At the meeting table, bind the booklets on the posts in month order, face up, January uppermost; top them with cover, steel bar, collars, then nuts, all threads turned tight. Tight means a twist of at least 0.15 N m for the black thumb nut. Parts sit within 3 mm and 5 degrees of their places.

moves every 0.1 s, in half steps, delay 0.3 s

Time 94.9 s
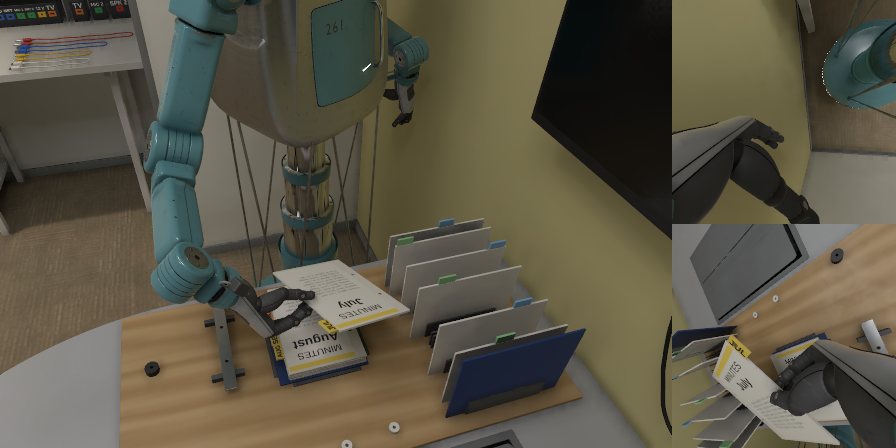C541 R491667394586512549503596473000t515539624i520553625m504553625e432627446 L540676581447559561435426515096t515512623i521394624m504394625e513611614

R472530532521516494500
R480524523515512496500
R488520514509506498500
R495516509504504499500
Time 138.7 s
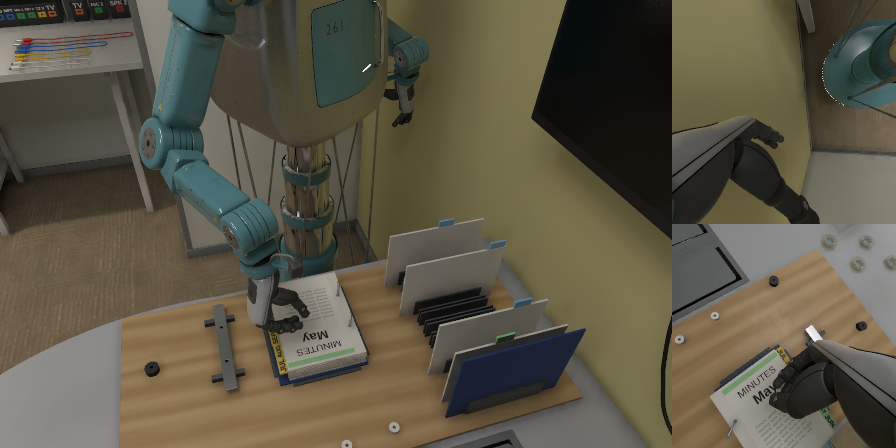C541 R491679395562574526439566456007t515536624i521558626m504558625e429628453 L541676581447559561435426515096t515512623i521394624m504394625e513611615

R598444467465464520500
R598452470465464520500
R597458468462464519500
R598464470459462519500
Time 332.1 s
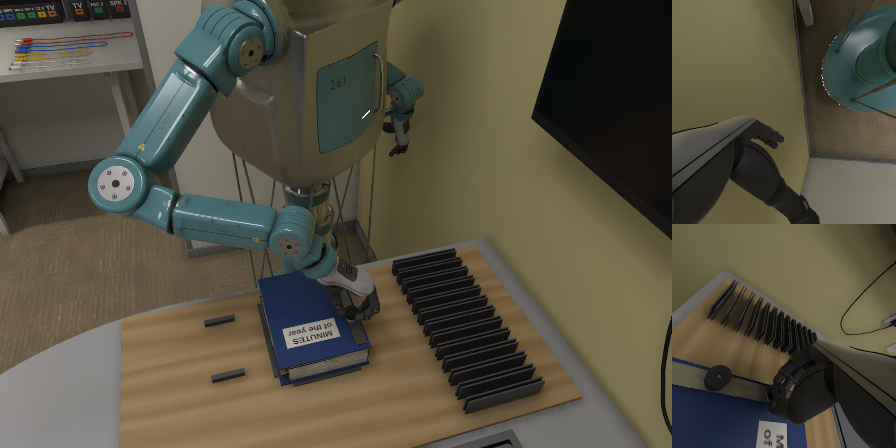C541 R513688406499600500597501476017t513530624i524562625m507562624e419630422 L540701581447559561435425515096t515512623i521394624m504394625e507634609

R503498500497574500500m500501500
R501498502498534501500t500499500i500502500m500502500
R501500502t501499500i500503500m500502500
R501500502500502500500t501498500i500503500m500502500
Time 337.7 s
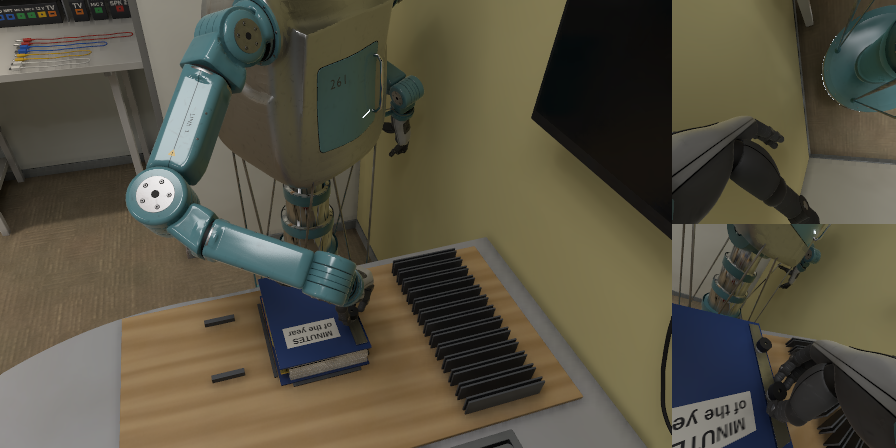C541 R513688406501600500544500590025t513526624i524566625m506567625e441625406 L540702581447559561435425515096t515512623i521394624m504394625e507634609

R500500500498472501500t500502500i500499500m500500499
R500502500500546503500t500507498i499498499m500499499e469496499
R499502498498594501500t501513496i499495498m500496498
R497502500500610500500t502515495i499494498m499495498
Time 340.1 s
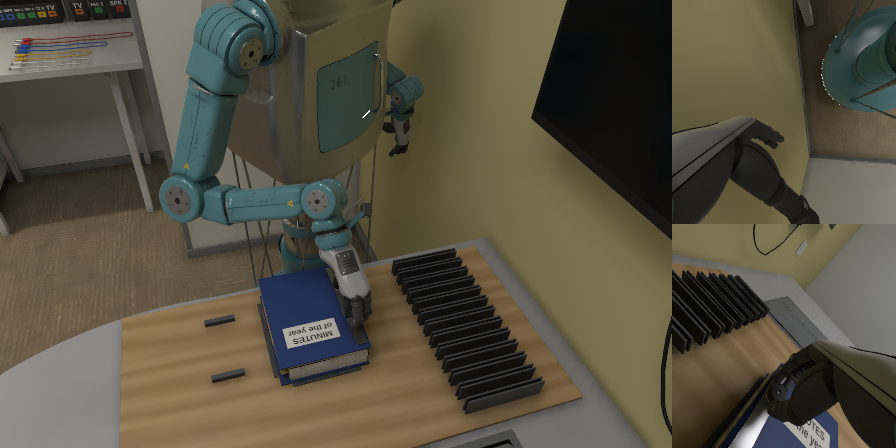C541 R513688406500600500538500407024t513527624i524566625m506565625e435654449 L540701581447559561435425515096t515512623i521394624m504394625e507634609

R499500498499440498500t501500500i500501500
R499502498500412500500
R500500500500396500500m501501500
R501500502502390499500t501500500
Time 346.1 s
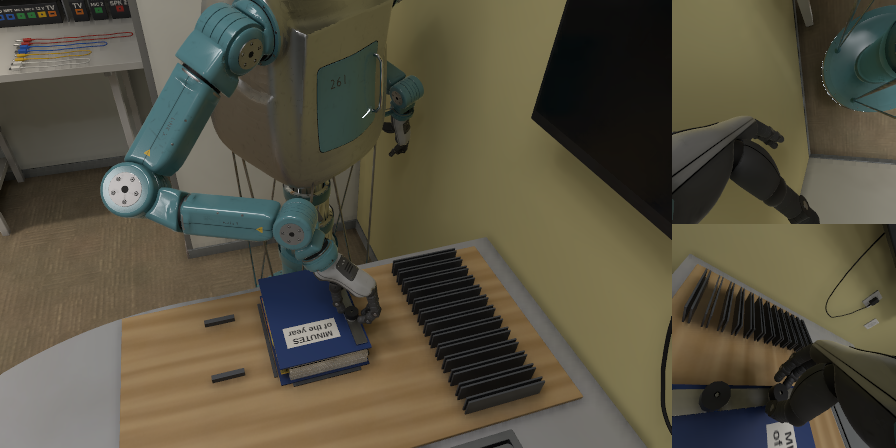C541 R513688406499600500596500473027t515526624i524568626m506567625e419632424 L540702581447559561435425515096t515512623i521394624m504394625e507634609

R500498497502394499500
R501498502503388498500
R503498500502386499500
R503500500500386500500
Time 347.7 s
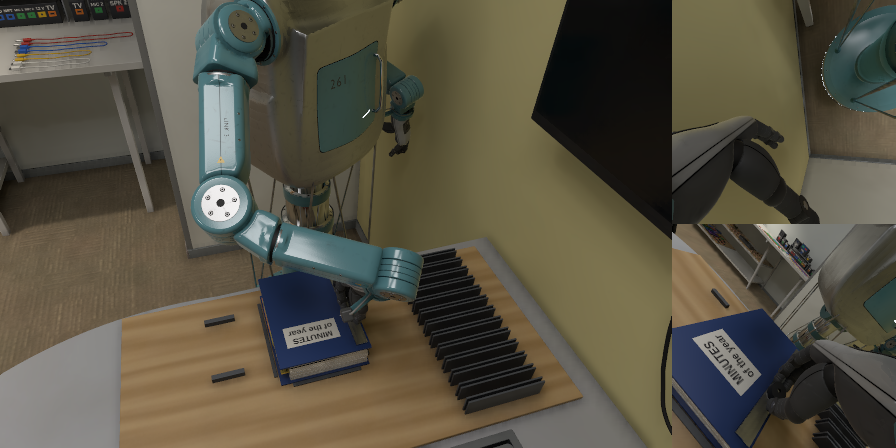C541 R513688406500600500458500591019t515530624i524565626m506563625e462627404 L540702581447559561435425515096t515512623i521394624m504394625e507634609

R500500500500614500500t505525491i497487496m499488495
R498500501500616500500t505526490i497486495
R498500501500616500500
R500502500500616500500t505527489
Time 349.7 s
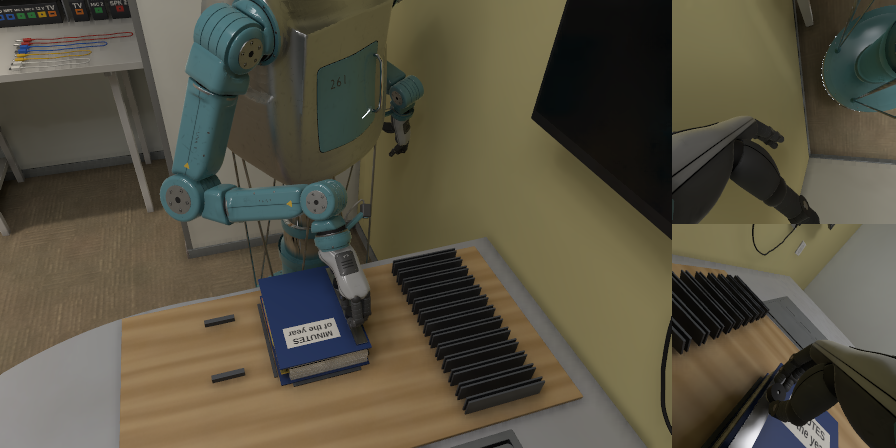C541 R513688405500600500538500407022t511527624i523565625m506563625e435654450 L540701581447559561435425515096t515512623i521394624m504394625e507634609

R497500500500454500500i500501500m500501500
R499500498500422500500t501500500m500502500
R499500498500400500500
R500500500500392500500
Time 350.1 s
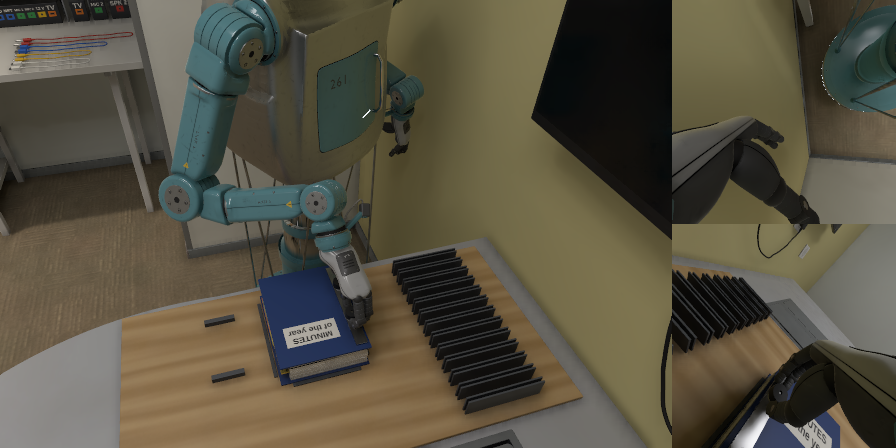C541 R513688406500600500542500409026t514525624i523566625m506566625e433653449 L540702581447559561435425515096t515512623i521394624m504394625e507634609

R501500502502392499500
R500500500502394499500t500501500
R499498498502398499500e521406400
R498498494502402499500e540436424
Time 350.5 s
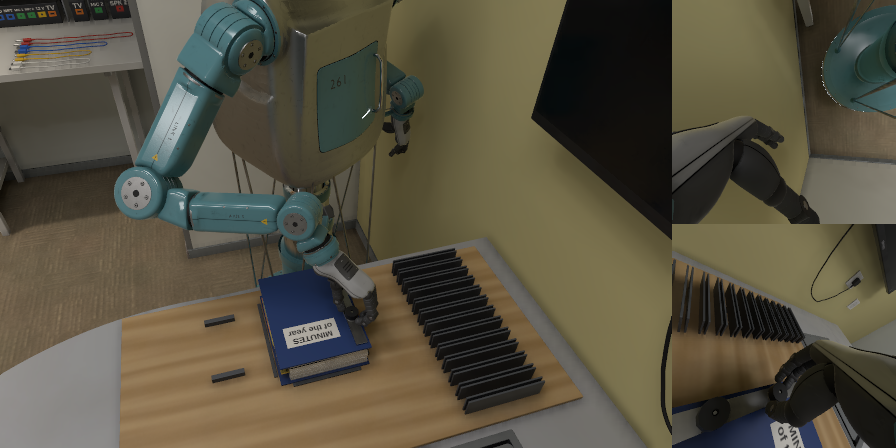C541 R513688406499600499589500454027t515525624i523567625m506568625e420638431 L540702581447559561435425515096t515512623i521394624m504394625e507634609

R498498491500400500500
R499498496502394499500
R501498502503388500500
R503498500502386499500
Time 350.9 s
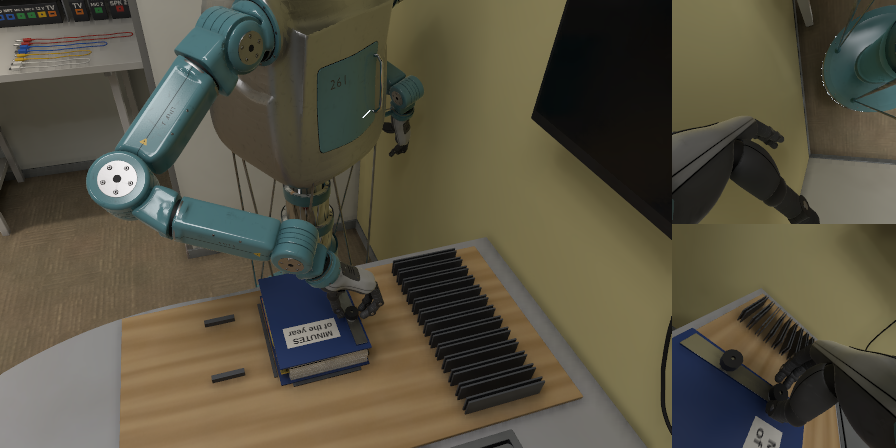C541 R513688406499600499597501526027t515526624i523567625m506568625e423620410 L540702581447559561435425515096t515512623i521394624m504394625e507634609

R503498500500386500500
R501500502500386500500
R500500500498390501500t500505500i501497500m500496500
R502500499498396501500
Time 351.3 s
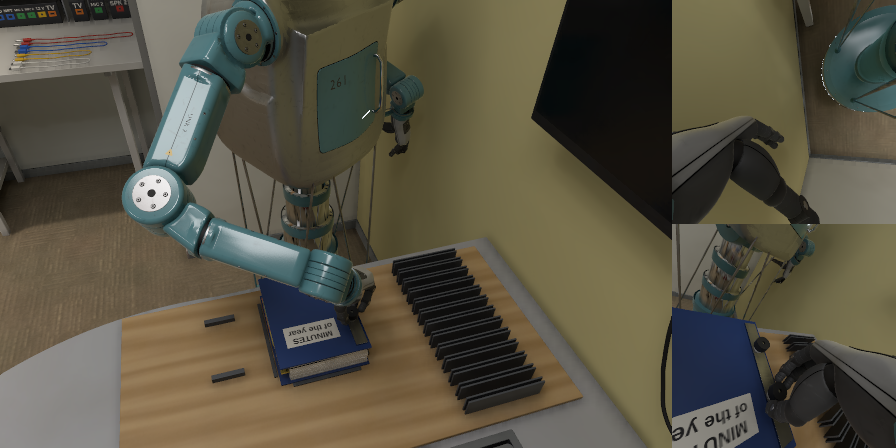C541 R513688406500600500559500581027t515526624i523567625m506568625e439625406 L540701581447559561435425515096t515512623i521394624m504394625e507634609

R500500497500422503500i500496500m500496500
R500500500500462503500t500499500i500496500m500496500
Rt500505499i499498500m500498500
Rt501516495i499494498m500494497
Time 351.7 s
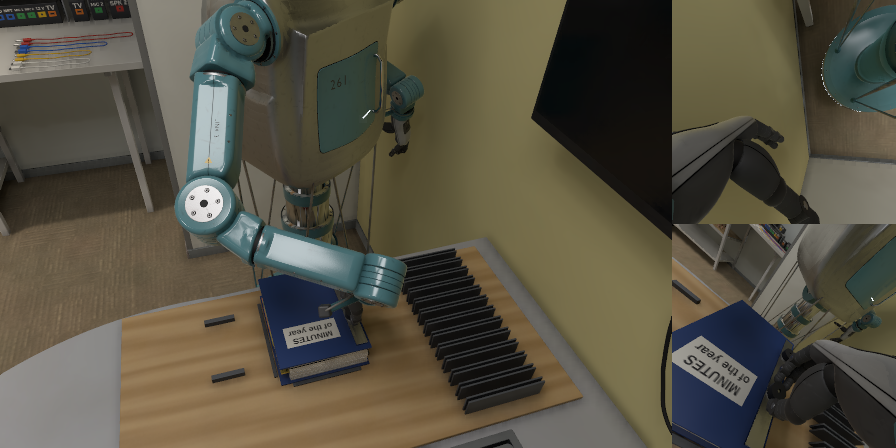C541 R513688406501600501483500598023t515528624i524566625m506566625e458627404 L540702581447559561435425515096t515512623i521394624m504394625e507634609

R500500497498500501500t502527490i498490496m500490495
R499500498498520501500t502528489i498488496m499489495
R500500500499558498500m499488495
R498500501499590498500t501520493i499491497m500490496e430496501
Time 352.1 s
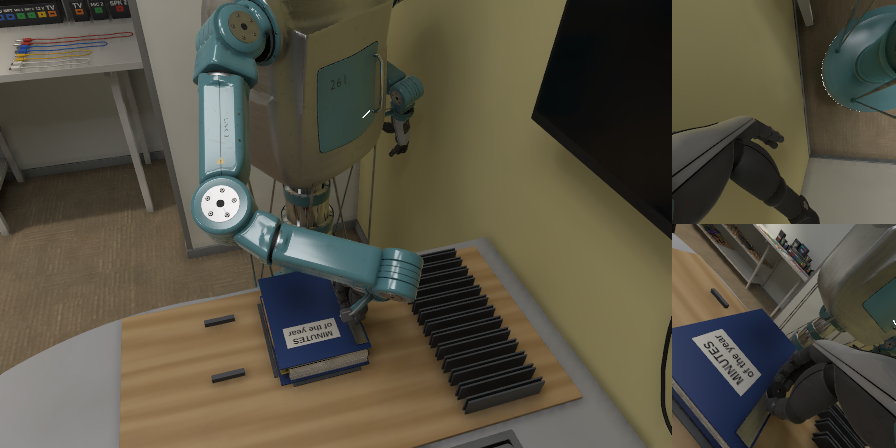C541 R513688406500600501458499591019t516530624i524564625m506563625e462627404 L540702581447559561435425515096t515512623i521394624m504394625e507634609

R498500501500606500500t503518495i499492498m500491497
R501500502500596500500t505521493i498491497m500490496
R503500500500568500500t506523492m500489495
R503500500502548499500t508525490i497490496m500488494
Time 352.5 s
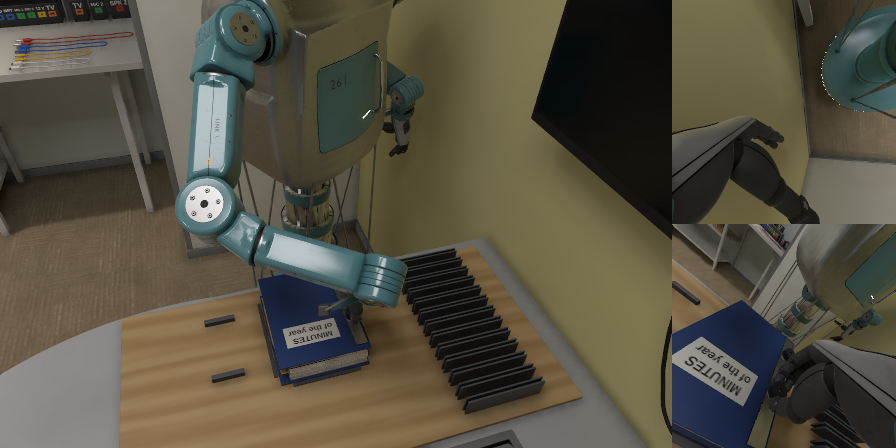C541 R513688405500600500484500599016t514532623i524563625m505563625e454627404 L540702581447559561435425515096t515512623i521394624m504394625e507634609

R503500500502540499500t509526489m499487494
R500500500500486500500i497489497
hold
R503500500
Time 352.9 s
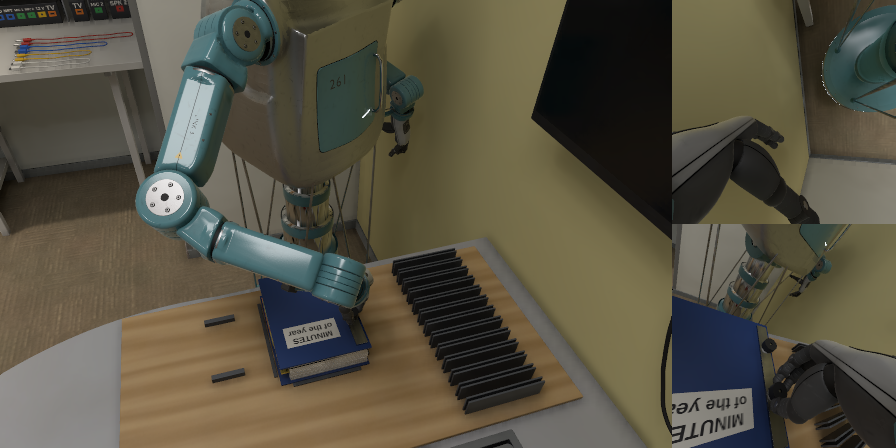C541 R513688406500600500546500589016t511532624i524562624m507563625e441625406 L540702581447559561435425515096t515512623i521394624m504394625e507634609

hold
hold
R502500503498524501500
R502498503498550501500
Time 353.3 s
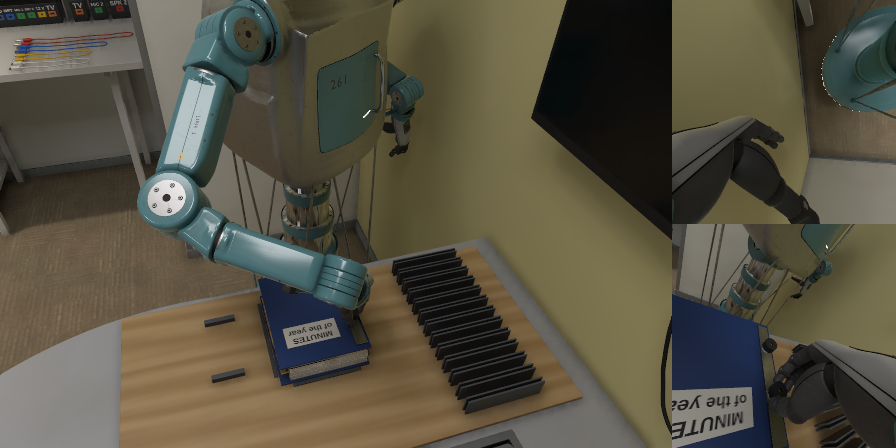C541 R513688405500600500540500592016t513532623i524563625m505563624e442626406 L541702581447558561435425515096t515512623i521394624m504394625e507634609

R502498503499560498500
R504498502499558498500t510526490i498488496m500488495
R504498502499538498500
hold
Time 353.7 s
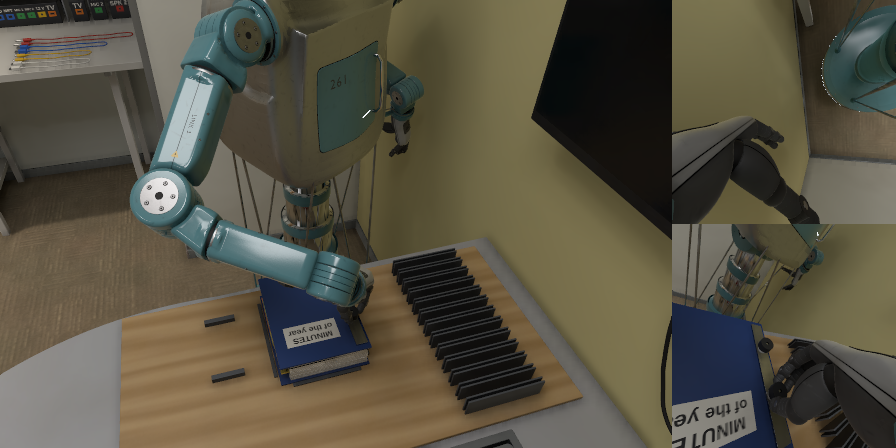C541 R513688406499600500555501583015t512532623i524562625m505562624e438625407 L540702581447559561435425515096t515512623i521394624m504394625e507634609

hold
Rt512527489i497490496
R503498500
hold
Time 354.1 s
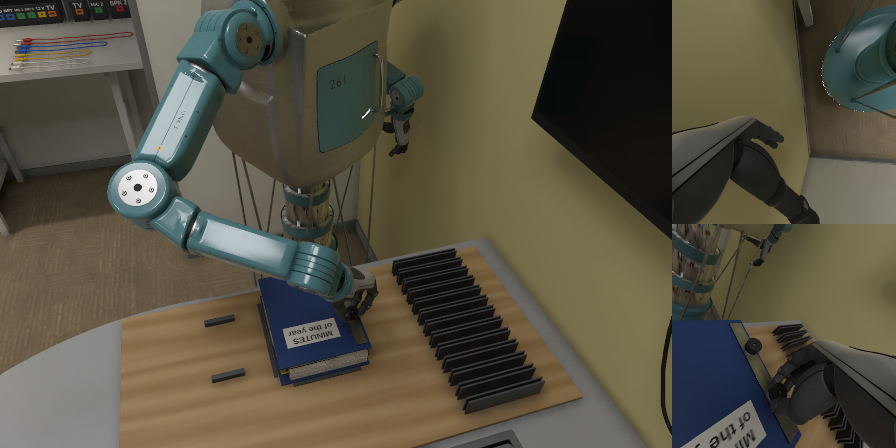C541 R513688406500600499575501566015t511531623i525561625m506562624e431623408 L540701581447559561435425515096t515512623i521394624m504394625e507634609

hold
R500500500t513527489i497489496
hold
hold
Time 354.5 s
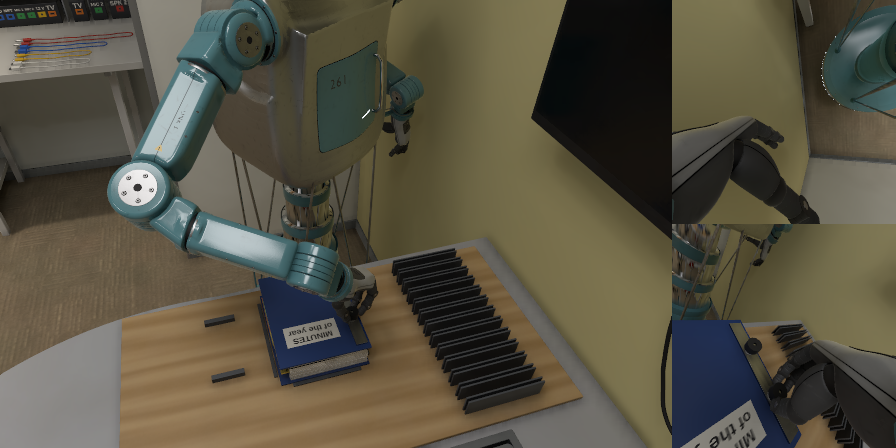C541 R513688406500600500575501566015t511532623i524561625m506562624e431623408 L540701581447559561435425515096t515512623i521394624m504394625e507634609

hold
R500500500500500500500
hold
Rt513527489
hold
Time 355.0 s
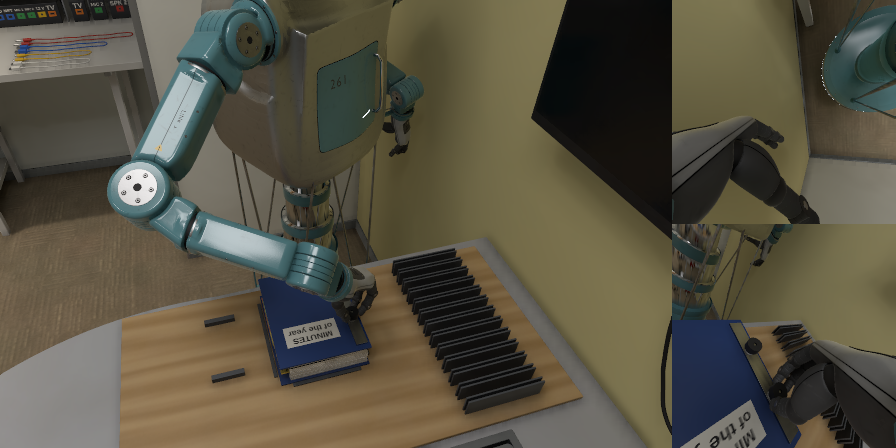C541 R513688406500600499575500566015t512532623i524561625m505562624e431623408 L540702581447559561435425515096t515512623i521394624m504394625e507634609

Rt510520493i498492497m500492496
R503498500500500500500t502506499i499498499m500497499
R503498500500498500500t499499500i500501500m500501500
R503498500500498500500t500499500i500501500m500501500
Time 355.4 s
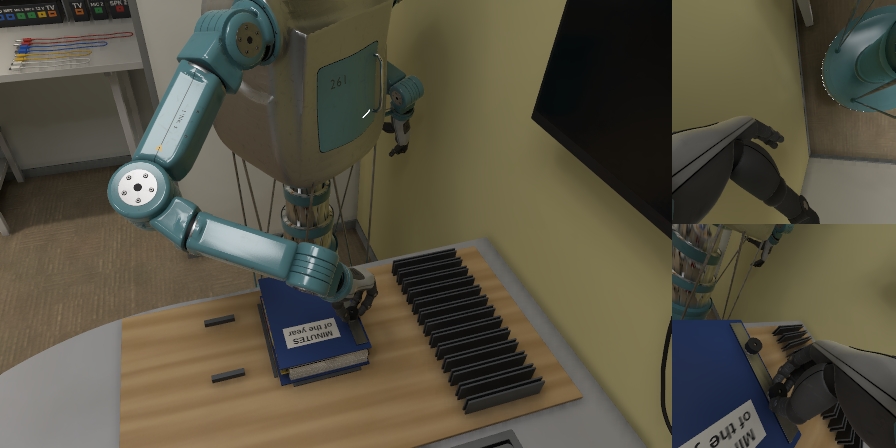C541 R513688406500600500575500566015t513532624i524562625m505562625e431623408 L540702581447559561435425515096t515512623i521394624m504394625e507634609

R503498500500496500500t501499500i500502500m500502500
R502498499500494500500t501499500i500502500m500502500
R500498500t500497499i500504500m500503500
R500500500500498500500i500503500m500502500
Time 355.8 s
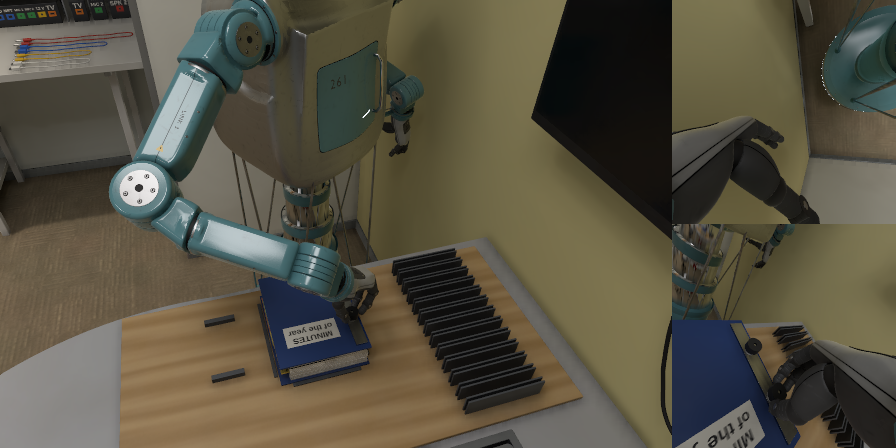C541 R513688406500600500574500567020t512529624i525564625m505564625e432623408 L540702581447559561435425515096t515512623i521394624m504394625e507634609

R500500500i500501500
Rt501499500m500501500
Rt502500501i499501500
Rm501501500
Rt502500501
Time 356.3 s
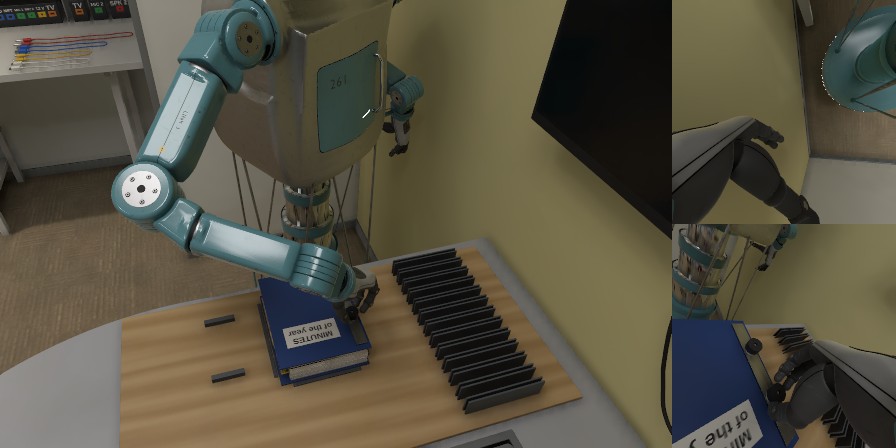C541 R513688406500600500572500570026t512526623i525567625m506567625e433623408 L540702581447559561435425515096t515512623i521394624m504394625e507634609

hold
R499500498
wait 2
R498496501t500499500i500501501m500501501
R500482503500498500500i500502501m500502501
R498468507500494500500m500502500
R493472523500478500500
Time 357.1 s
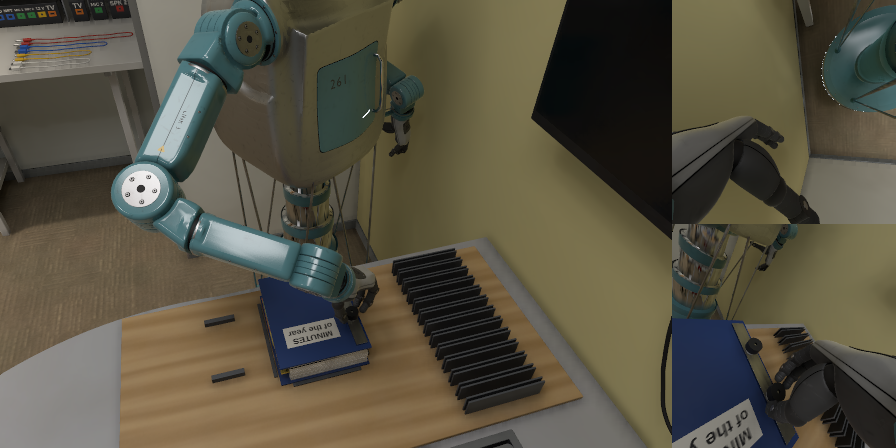C541 R513688406500600500572500570028t515525624i524568625m506568625e433623408 L540702581447559561435425515096t515512623i521394624m504394625e507634609

R487488543500462500500
R484498558500448500500
R482500565500440500500
R482500559501446502500
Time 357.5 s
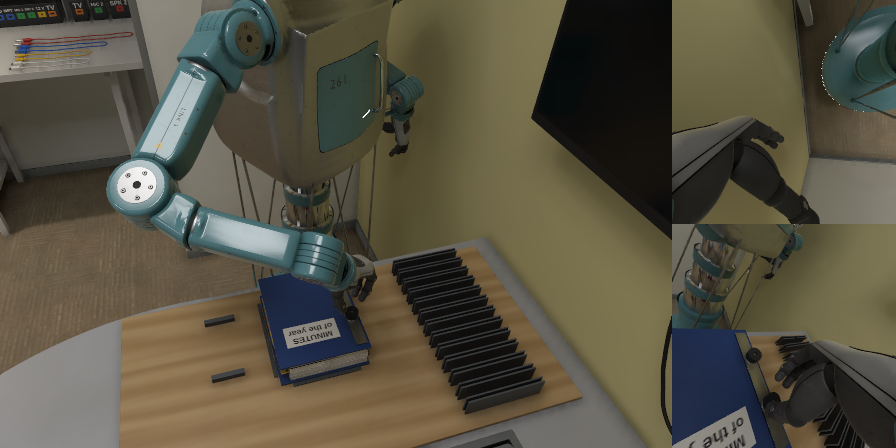C541 R512683409500600500564500577030t515524624i524570626m507570625e432621407 L540702581447559561435425515096t515512623i521394624m504394625e507634609

R485502547501456502500
R489510531500470500500
R495518519500482500500
R497522510
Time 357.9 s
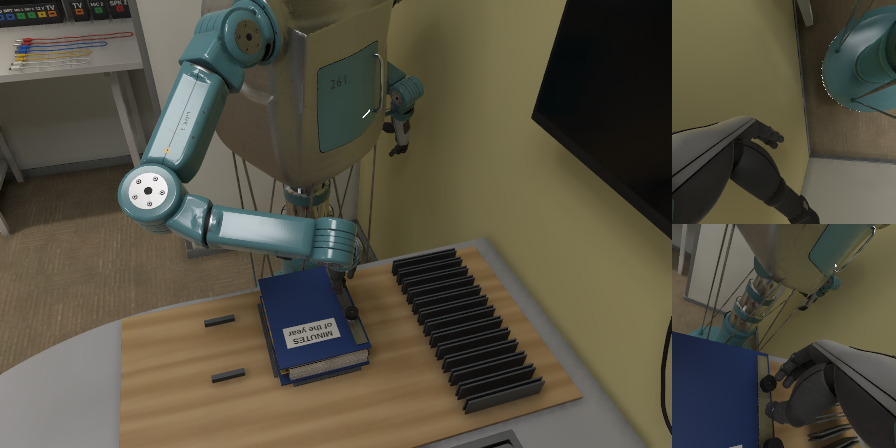C541 R508682421500600499530500595030t515524624i524570626m507570625e435623407 L540702581447559561435425515096t515512623i521394624m504394625e507634609

R498522501t501503500i500496499m500498500
R500516500t501505500i500493499m500495500
Rt500505500i500494500
Rt500505500i500496500m500495500
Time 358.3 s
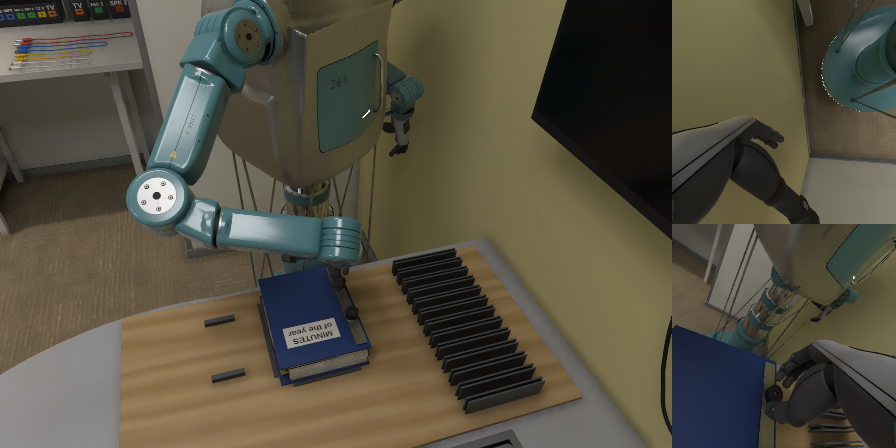C541 R507686425500600499519501598030t515525624i524570626m507570625e437626407 L540702581447559561435425515096t515512623i521394624m504394625e507634609

Rt500499500i500496500m500495500
Ri500499500m500495500
Rt500507498i500497499m500498499
Rt501519495i499493498m499495497
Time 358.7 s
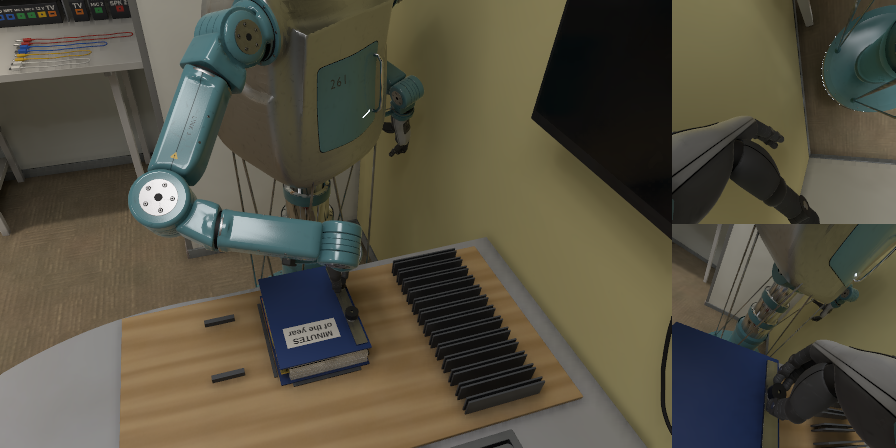C541 R507688425500600499519500598020t515528625i524563625m507564625e438627408 L540702581447559561435425515096t515512623i521394624m504394625e507634609

Rt502523493i498491497m499493496
Rm499492496
Ri498490496m500491496
hold
Ri499490497
Rt501520493
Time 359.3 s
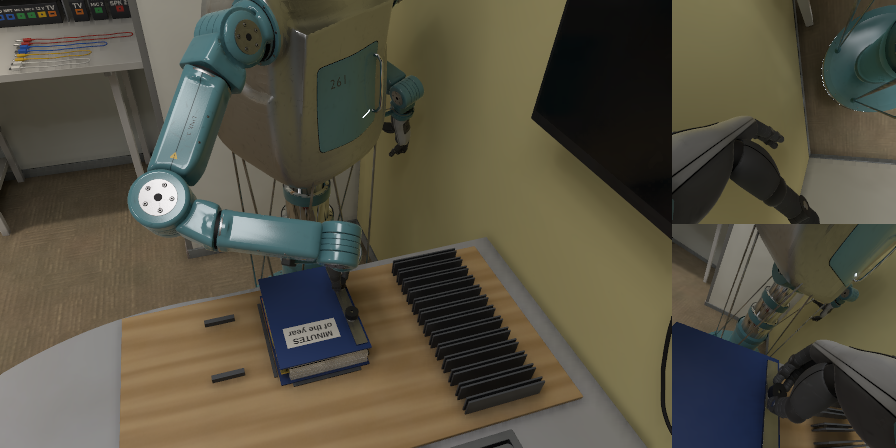C541 R507688425500600499519501598017t516531624i523562625m506563625e437626408 L540702581447559561435425515096t515512623i521394624m504394625e507634609

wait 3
R500500500500522500500t501523492i498489496m499490496
R500500500500544500500t501525490i498487495m499488495
R500498500500556500500t502526490
R502498499500560500500t505527489m500486494
R503500498500558500500i497489496
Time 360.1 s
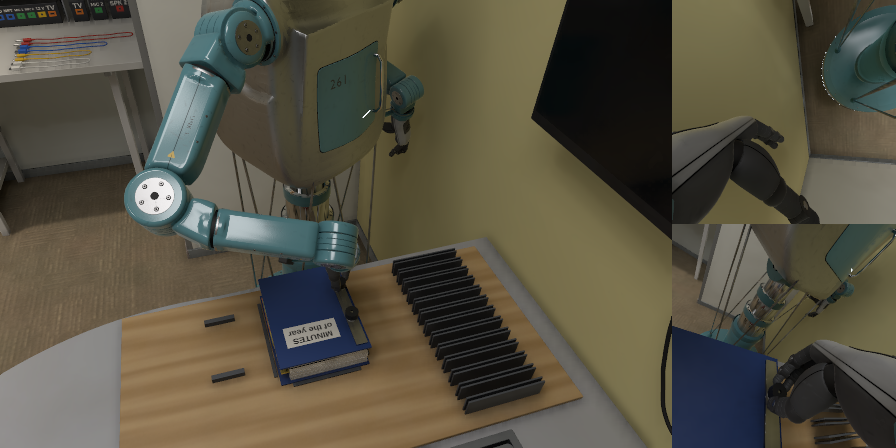C541 R507688425500600500529501596016t514531624i524561625m506563625e436626408 L540702581447559561435425515096t515512623i521394624m504394625e507634609

R503498498499552498500t509527490
R503498498499534498500
R503498498
Rt513526490m499484493
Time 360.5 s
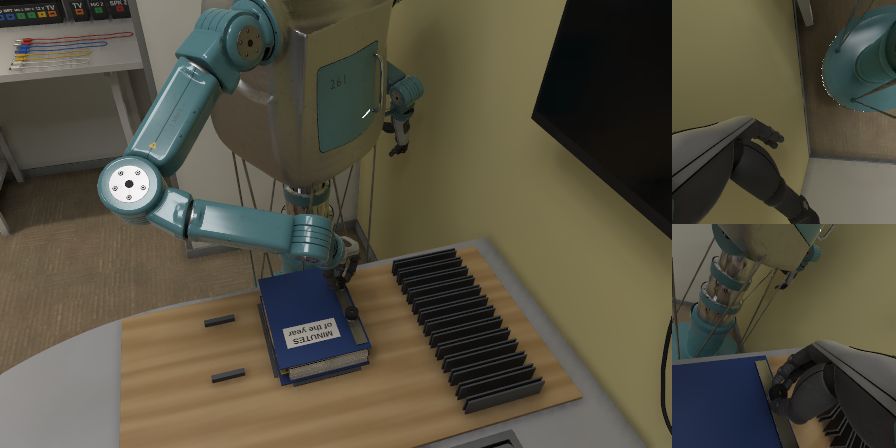C541 R507688425499600500565501576015t509532623i525560624m507564625e427622410 L540702581447559561435425515096t515512623i521394624m504394625e507634609

hold
Rt515527490m498484493
hold
hold
R500500500500500500500
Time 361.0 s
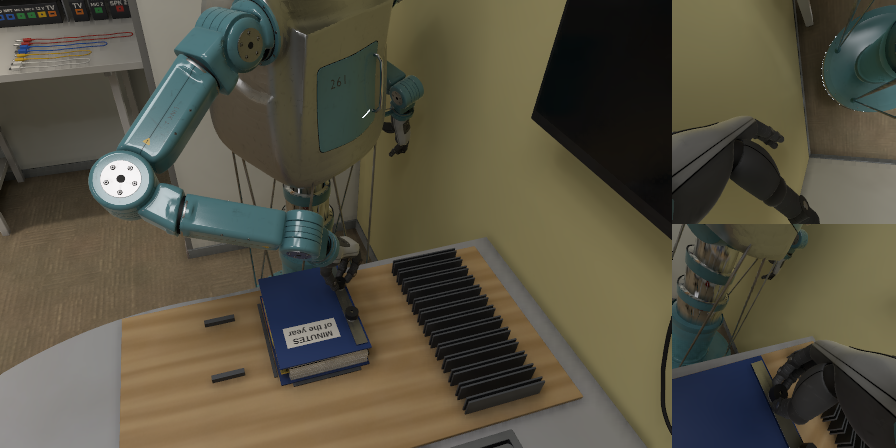C541 R507688425500600500572500569015t508532623i524559624m507564625e424620410 L540702581447559561435425515096t515512623i521394624m504394625e507634609

Rt515527489i497489496
hold
hold
R503500498500500500500t509517495i498493498m500490496
R503498498500498500500t501503499i500499499m500498499
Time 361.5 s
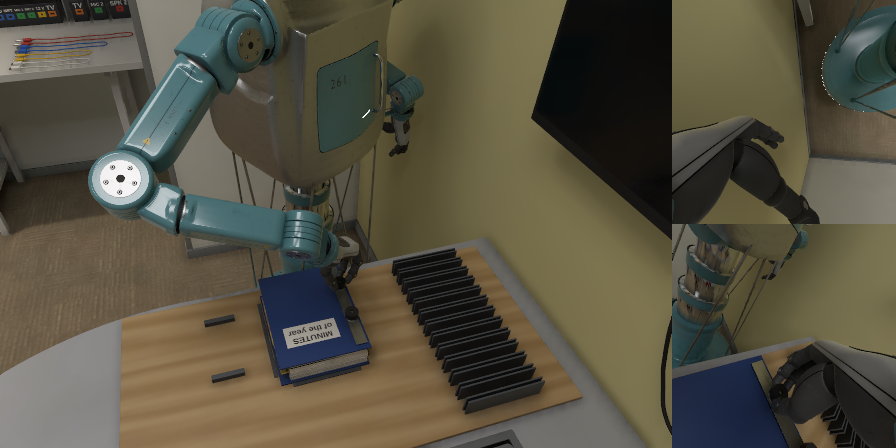C541 R506688425500600500572500570014t510532624i524559624m505564625e423620410 L540702581447559561435425515096t515512623i521394624m504394625e507634609

R503498498500496500500t499499500i500501500m500501500
R503498498500496500500t499499500i500501500m500501500
R503498498499496498500t500499500i499502500m500502500
R502498499499494498500t500498500i499502500m500503500
Rt502495500i499505500m500504500
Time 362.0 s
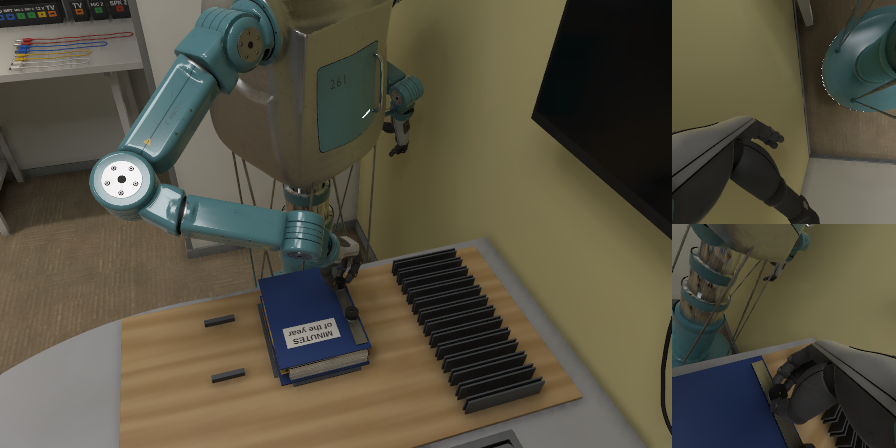C541 R507688425500600500570500571018t510530624i525561625m505565625e424620410 L540702581447559561435425515096t515512623i521394624m504394625e507634609

Rt504495500i499506500m501502500
Rt504497500m501500500
Rt503500500i500502500
R499498498t501498500i500503500m500503500
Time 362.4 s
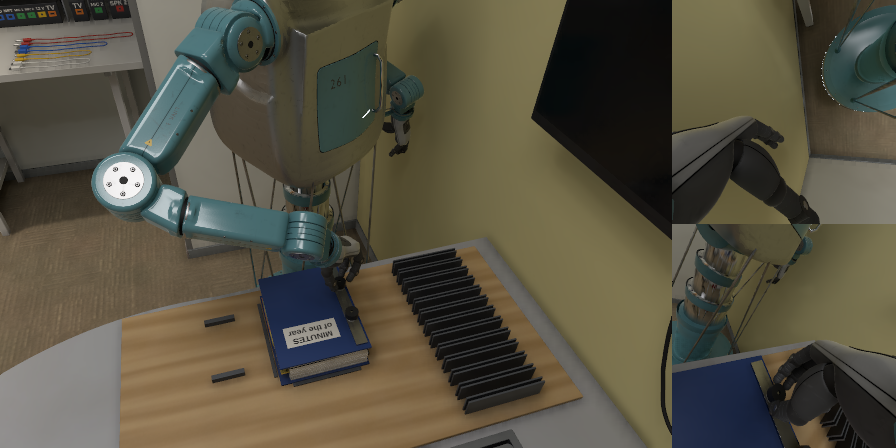C541 R507687425500600500568500573024t511527624i524565625m505568625e425620410 L540702581447559561435425515096t515512623i521394624m504394625e507634609

R498480497t501495500i500505500m500506500
R496462488500500503500
R481448456
R466446423497498502500
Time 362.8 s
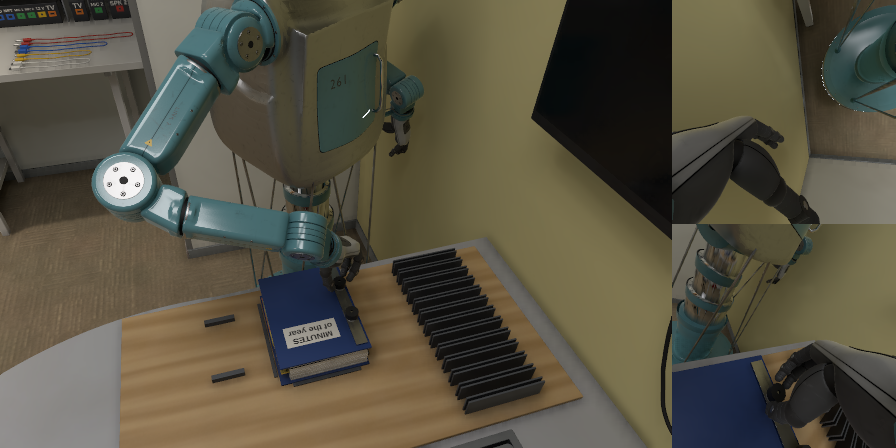C541 R507687425500600500568500573030t515525624i524569625m506569625e425620410 L540702581447559561435425515096t515512623i521394624m504394625e507634609

R455444403
R452446398498498501500
R450448399
R453452407502502499500
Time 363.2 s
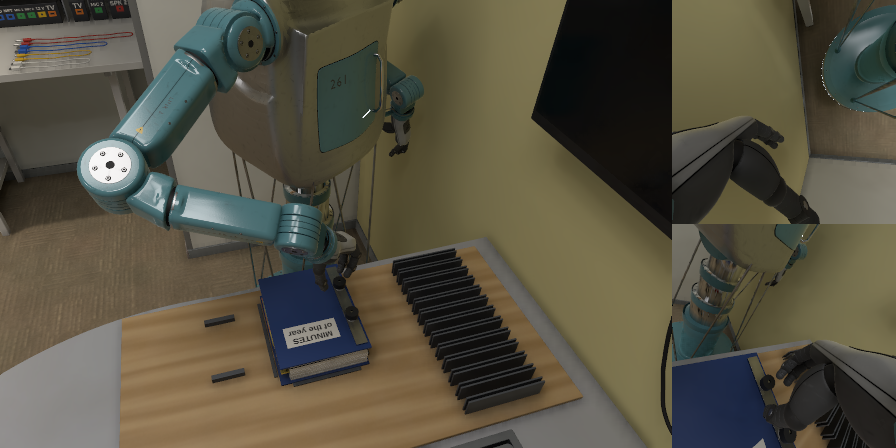C541 R503677416499600499568502574039t515520624i524574625m506574625e422612407 L540702581447559561435425515096t515512623i521394624m504394625e507634609

R461460427
R471470449502502499500
R485484474
R495496491
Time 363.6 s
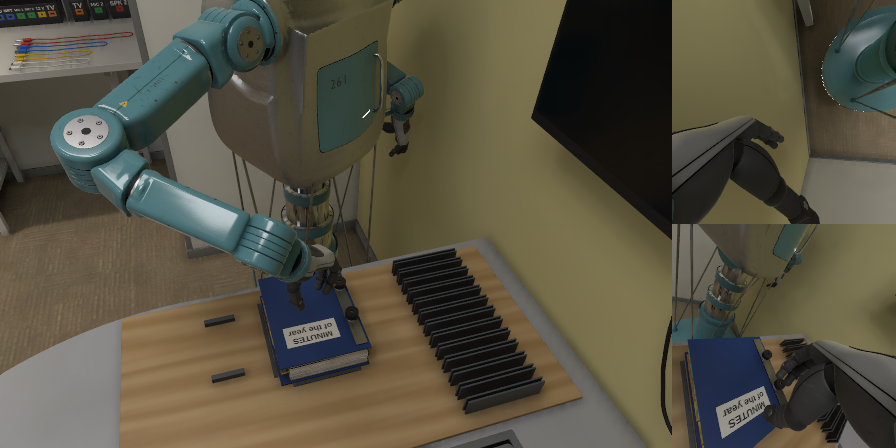C541 R493666395499600498567502574039t515520624i524574625m506574625e418599405 L540702581447559561435425515096t515512623i521394624m504394625e507634609

hold
hold
hold
hold
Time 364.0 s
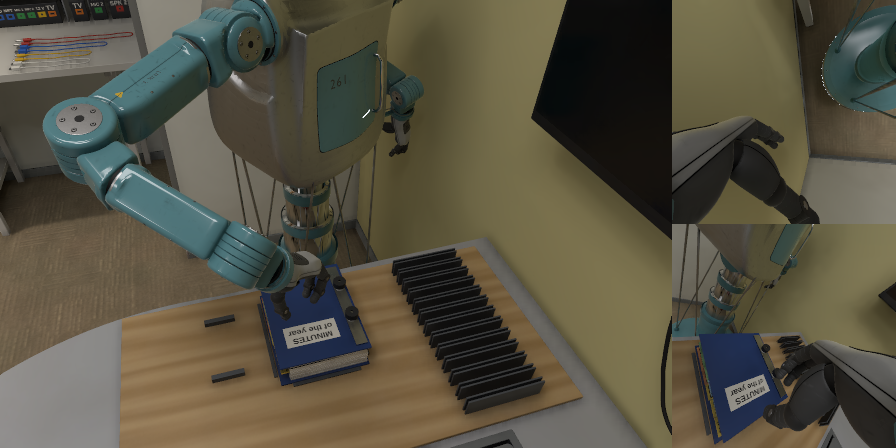C541 R489662389500600499568500573039t515520624i524574625m506574625e418596405 L540702581447559561435425515096t515512623i521394624m504394625e507634609

hold
hold
hold
hold
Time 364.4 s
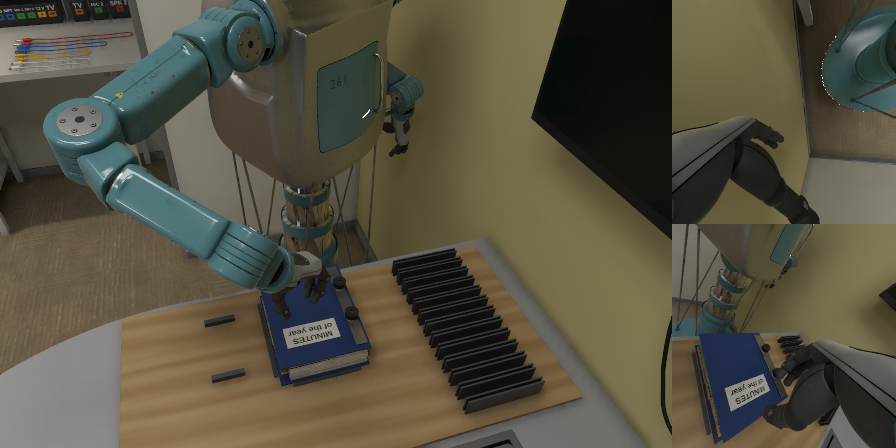C541 R489662389500600499568501573039t515520624i524574625m506574625e418596404 L540702581447559561435425515096t515512623i521394624m504394625e507634609

hold
hold
hold
hold
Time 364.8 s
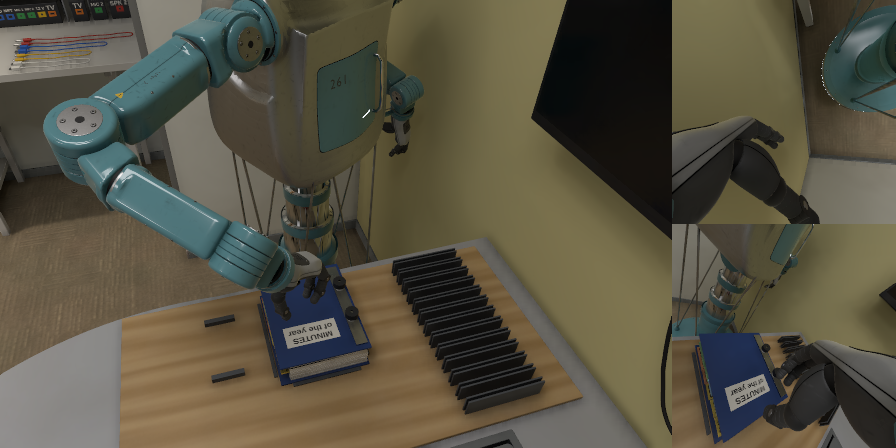C541 R489662389500600499568501573039t515520624i524574625m506574625e418596404 L540702581447559561435425515096t515512623i521394624m504394625e507634609

done
